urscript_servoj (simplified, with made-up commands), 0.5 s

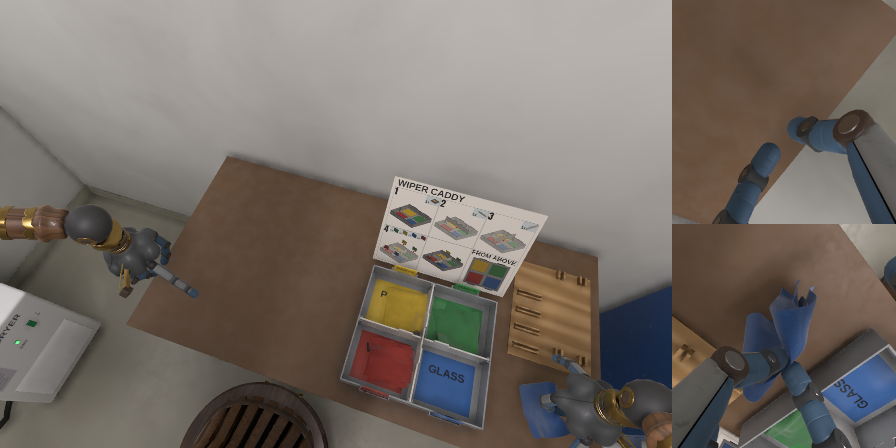R joints 89 93 -131 89 94 -49 -92, 432 -744 157, 0 0 -100, 0 100 0, 0, tips 0 -9 179, 116 0 177, 0 10 179, -116 0 177. L joints 75 79 -126 129 53 -68 48, 455 320 167, 8 -2 -100, -96 27 -9, 16, tips 0 18 179, 146 0 158, 0 -18 179, -146 0 157. Torso joints 590. Base. Camera 257 -259 1090, 45 15 -88, 31 -95 0
right: servoj([1.5596, 1.6150, -2.2885, 1.5599, 1.6379, -0.8472, -1.6131])
right: rq_move(255)
right: set_thumb([0.000, -0.009, 0.179])
right: set_index([0.116, 0.000, 0.177])
right: set_middle([0.000, 0.010, 0.179])
right: set_ring([-0.116, 0.000, 0.177])
left: servoj([1.3152, 1.3724, -2.2000, 2.2478, 0.9208, -1.1813, 0.8441])
left: rq_move(234)
left: set_thumb([0.000, 0.018, 0.179])
left: set_index([0.146, 0.000, 0.158])
left: set_middle([0.000, -0.018, 0.179])
left: set_ring([-0.146, 0.000, 0.157])
set_torso([0.590])
set_base([0.000, 0.000, 0.0000])

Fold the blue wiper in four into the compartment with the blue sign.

right: servoj([1.5379, 1.5915, -2.3233, 1.5828, 1.5860, -0.8110, -1.5395])
right: set_thumb([0.000, 0.021, 0.157])
right: set_index([0.115, 0.000, 0.177])
right: set_middle([0.000, -0.032, 0.144])
left: servoj([1.3152, 1.3718, -2.2008, 2.2469, 0.9198, -1.1808, 0.8440])
set_base([0.000, 0.000, -0.0001])
